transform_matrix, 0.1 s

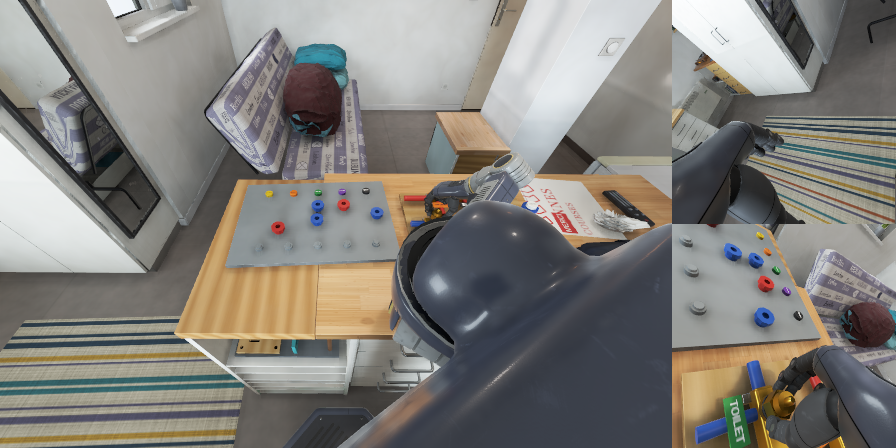R 256 -664 984, 0 0 -100, 100 3 0, 25, tips 15 27 124, 24 67 125, 6 67 125, -10 40 66, -21 39 59. L 422 328 1065, 0 0 -100, -100 0 0, 96, tips 15 12 123, 21 -106 124, 4 -106 125, -13 -107 122, -28 -104 102. Base. Head -45 48. Camera 88 -57 1549, 47 -47 -74, -71 -71 0
right matrix: -0.028 1.000 -0.005 0.256 1.000 0.028 0.004 -0.664 0.004 -0.005 -1.000 0.984; gripper: 0.025; thumb: 0.015 0.027 0.124; index: 0.024 0.067 0.125; middle: 0.006 0.067 0.125; ring: -0.010 0.040 0.066; little: -0.021 0.039 0.059
left matrix: 0.000 -1.000 -0.002 0.422 -1.000 0.000 0.000 0.328 0.000 0.002 -1.000 1.065; gripper: 0.096; thumb: 0.015 0.012 0.123; index: 0.021 -0.106 0.124; middle: 0.004 -0.106 0.125; ring: -0.013 -0.107 0.122; little: -0.028 -0.104 0.102
base: 0.000 0.000 0.000
head: -0.784 0.837

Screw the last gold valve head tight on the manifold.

right matrix: 0.154 0.988 0.001 0.257 0.988 -0.154 -0.002 -0.663 -0.002 0.001 -1.000 0.984; gripper: 0.008; thumb: 0.016 0.043 0.120; index: 0.023 0.059 0.123; middle: 0.006 0.061 0.123; ring: -0.010 0.040 0.063; little: -0.020 0.039 0.056
left matrix: 0.000 -1.000 -0.002 0.422 -1.000 0.000 0.001 0.329 -0.001 0.002 -1.000 1.065
